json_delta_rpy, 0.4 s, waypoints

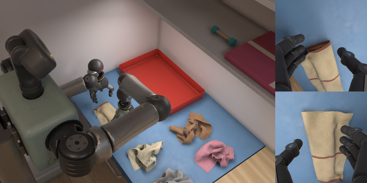R 447 64 59, -1 1 -100, -100 2 1, 75, tips 0 -47 145, 23 46 147, 0 45 147, -23 46 147. L 457 298 64, 9 1 -100, 93 -37 8, 65, tips 0 42 145, 23 -40 147, 0 -41 147, -23 -40 147. Base. Camera -92 -763 1349, 41 55 -73, 81 -59 1

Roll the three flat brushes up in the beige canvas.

{"right": {"position": {"x": 1.5, "y": 12.5, "z": -16.3}, "thumb": {"thumb_x": 0.0, "thumb_y": -0.4, "thumb_z": 0.0}, "index": {"index_x": 0.0, "index_y": -0.5, "index_z": 0.0}, "middle": {"middle_x": 0.0, "middle_y": -0.3, "middle_z": 0.0}, "ring": {"ring_x": 0.0, "ring_y": 0.4, "ring_z": 0.0}}, "left": {"position": {"x": -0.1, "y": 0.1, "z": 0.0}, "thumb": {"thumb_x": 0.0, "thumb_y": 0.2, "thumb_z": 0.1}, "index": {"index_x": 0.0, "index_y": -0.1, "index_z": -0.1}, "middle": {"middle_x": 0.0, "middle_y": -0.1, "middle_z": -0.1}, "ring": {"ring_x": 0.0, "ring_y": 0.0, "ring_z": -0.1}}}
